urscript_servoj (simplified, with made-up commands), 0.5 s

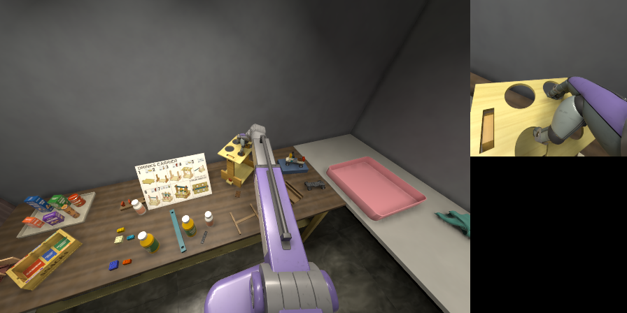R joints 17 93 148 21 -58 -12, 773 -129 259, 5 24 -97, 99 -11 3, 62, tips 15 9 123, 24 86 123, 7 86 123, -8 29 64, -17 31 56. Torso joints 691. Base. Camera 36 144 897, 70 -23 -67, -31 -95 0
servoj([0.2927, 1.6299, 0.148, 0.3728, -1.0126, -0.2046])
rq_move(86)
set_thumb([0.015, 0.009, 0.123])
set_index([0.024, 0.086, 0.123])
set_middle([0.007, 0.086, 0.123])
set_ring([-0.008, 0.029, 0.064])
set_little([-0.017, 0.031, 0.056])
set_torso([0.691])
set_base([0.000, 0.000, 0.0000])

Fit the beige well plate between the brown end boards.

servoj([0.3000, 1.6157, 0.156, 0.3941, -1.0424, -0.2075])
rq_move(127)
set_thumb([0.018, 0.046, 0.113])
set_index([0.022, 0.064, 0.122])
set_middle([0.006, 0.065, 0.119])
set_ring([-0.008, 0.029, 0.063])
set_little([-0.017, 0.031, 0.057])
